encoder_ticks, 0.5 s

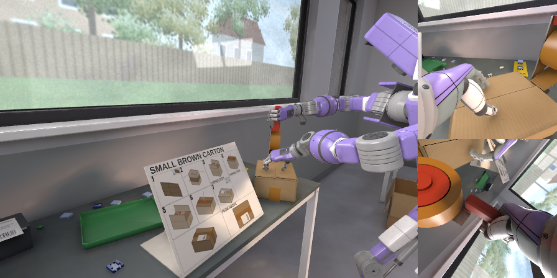R joints 133 99 -111 129 8 -28 -17, 531 -407 337, 83 -55 -6, 54 82 -19, 0, tips 35 65 102, 20 38 69, 5 37 67, -10 35 62. L joints 100 7 -95 90 28 -49 100, 515 -212 123, -1 -51 -86, -97 21 -11, 54, tips 17 -15 124, 21 -84 126, 4 -83 125, -11 -92 121. Torso joints 406. Base. Camera 816 808 477, 1 -98 -22, -100 -1 2
3567,3169,781,3513,2135,1727,1853,0,35,65,102,20,38,69,5,37,67,-10,35,62,3181,2128,968,3069,2366,1488,3189,54,17,-15,124,21,-84,126,4,-83,125,-11,-92,121,406,0,0,2048

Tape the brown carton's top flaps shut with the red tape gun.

3547,3052,821,3574,2174,1533,1779,0,34,72,98,20,44,52,5,46,61,-11,42,45,3175,2125,964,3057,2377,1500,3184,59,15,-10,124,21,-84,126,4,-84,125,-12,-91,122,406,0,0,2048
